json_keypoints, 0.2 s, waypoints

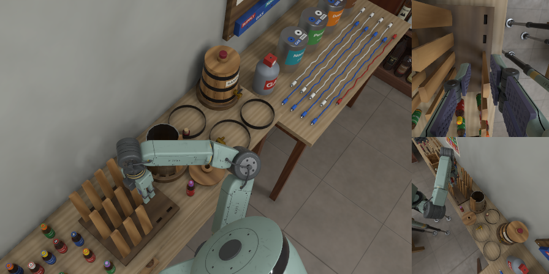R 513 147 215, -12 -8 -99, -84 -52 14, 27. Base. Camera -23 193 1496, 46 -21 -86, -33 -94 6
{"arm": {"points": [527.0, 156.7, 333.7, 532.5, 159.1, 211.6, 493.2, 134.8, 218.3]}, "base": [0.0, 0.0, 0.000]}

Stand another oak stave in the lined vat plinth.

{"arm": {"points": [499.6, 184.0, 332.6, 503.6, 187.2, 210.5, 464.0, 163.5, 217.5]}, "base": [0.0, -0.2, 0.000]}
